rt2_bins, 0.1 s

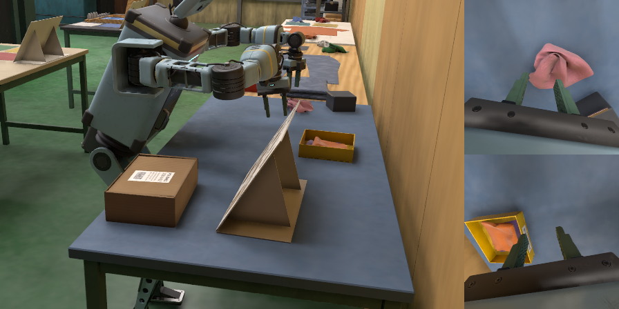R 493 -93 151, 18 0 -98, -98 0 -18, 50. L 508 532 118, 0 -1 -100, 58 81 -1, 46. Base. Camera 646 -1947 662, -15 93 -34, 98 18 3

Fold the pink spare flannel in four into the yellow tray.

0 128 128 128 128 128 128 138 131 123 123 128 128 137 156 128 128 128
